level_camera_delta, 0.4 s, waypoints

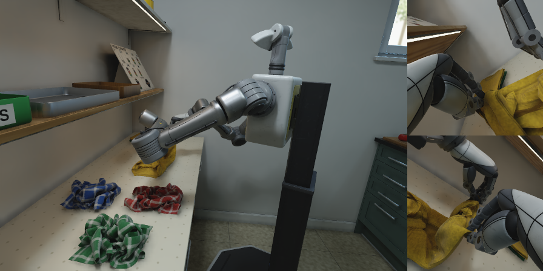R -148 348 1278, -24 97 5, -95 -25 17, 0, tips 18 48 132, 26 59 135, 6 55 133, -11 52 132. L -288 347 1288, -17 85 50, 10 52 -85, 0, tips 18 -47 133, 26 -60 136, 4 -55 135, -11 -51 131. Base. Camera 1313, 2 26 97, 100 -7 0

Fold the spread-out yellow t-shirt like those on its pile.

R494496444500499501500t503531482i495479490m500492496r500500500 L495497442501501501500t504468482i494524489m501510495r500500500 B500500500
